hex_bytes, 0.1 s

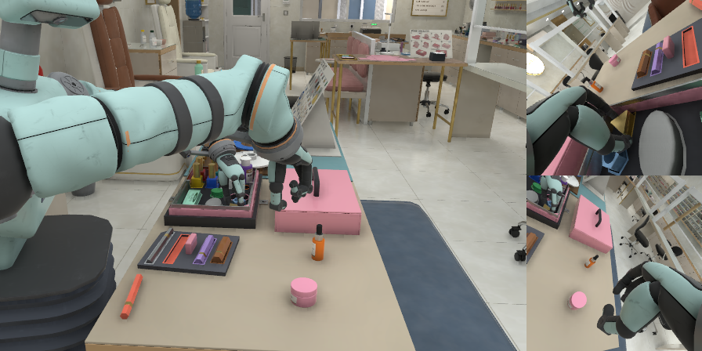R 43 275 604, 0 100 0, 61 0 79, 11, tips 14 23 90, 15 56 92, 5 37 62. L -58 431 955, 9 98 -18, -58 20 79, 17, tips 13 -19 104, 12 -61 106, 5 -34 53. Base. Camera 466, 1 35 94, 100 -2 0

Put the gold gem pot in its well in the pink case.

800800800800800800DEE8008008008008008008008008008077E77A1800800800B2D8008188008067F38008007FA827800800800
